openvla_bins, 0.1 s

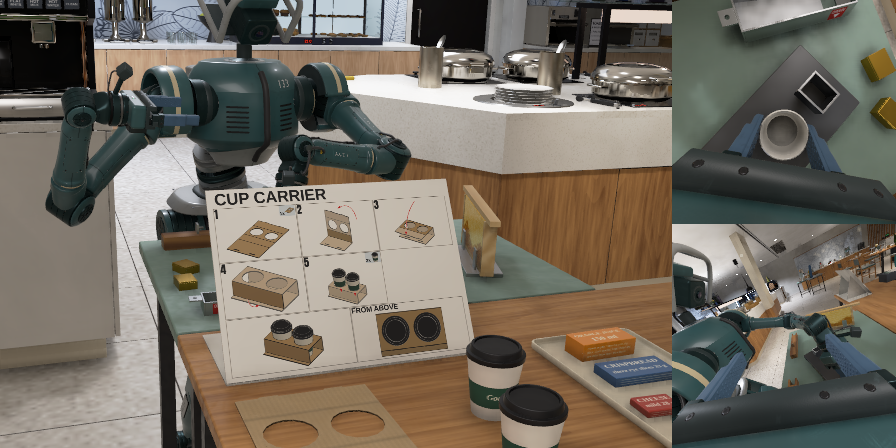R -312 -232 1680, 88 -4 48, 45 42 -79, 110. L -113 48 1710, -14 98 -12, -96 -10 25, 57. Base. Camera 572, 3 -96 -27

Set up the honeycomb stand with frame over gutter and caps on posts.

128 128 128 128 128 128 255 128 129 128 128 128 128 102 128 128 128
